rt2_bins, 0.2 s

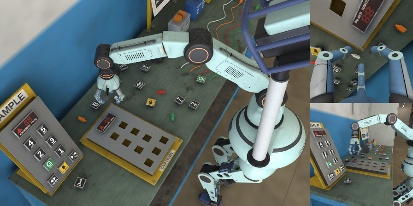R 556 290 93, -1 0 -100, 100 2 -1, 55, tips 0 -36 147, 31 17 147, -31 18 146. Base. Camera -20 957 1263, 28 -51 -81, -87 -50 2

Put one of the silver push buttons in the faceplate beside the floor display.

0 140 89 124 129 128 129 153 128 128 128 128 128 128 128 128 128 128 128 128
